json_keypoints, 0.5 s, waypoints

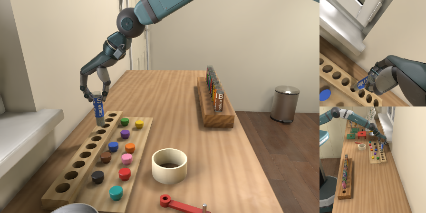R 752 266 147, 0 0 -100, 94 34 0, 20, tips 15 30 124, 24 65 125, 6 64 125. Base. Camera 257 750 394, 46 -80 -39, -87 -50 -1
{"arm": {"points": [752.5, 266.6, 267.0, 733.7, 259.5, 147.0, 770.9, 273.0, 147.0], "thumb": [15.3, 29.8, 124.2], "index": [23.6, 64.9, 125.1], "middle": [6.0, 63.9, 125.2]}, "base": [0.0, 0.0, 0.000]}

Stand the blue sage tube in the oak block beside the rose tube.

{"arm": {"points": [745.4, 168.9, 299.0, 733.7, 165.9, 179.0, 757.8, 171.3, 179.0], "thumb": [16.3, 45.9, 119.7], "index": [22.6, 57.4, 123.1], "middle": [6.0, 55.9, 122.2]}}
